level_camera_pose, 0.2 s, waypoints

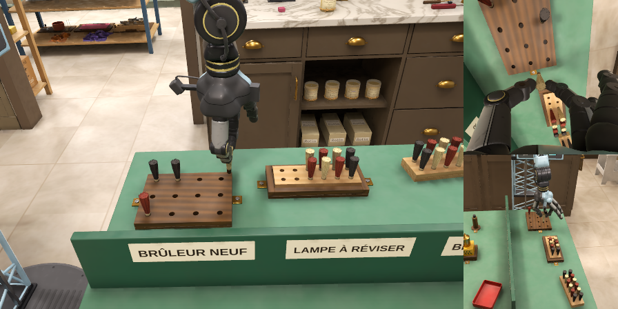R -23 442 634, 1 100 8, 24 -8 97, 15, tips 0 -21 176, 30 111 167, 0 18 178, -30 111 168. Base. Camera 574, -2 59 81, 100 4 0
R494610409501600508524492597015t500500500i500500500m500500500r500500500 B500500500

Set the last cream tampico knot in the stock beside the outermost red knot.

R509609410502600509519491598001t500503499i500501500m500496499
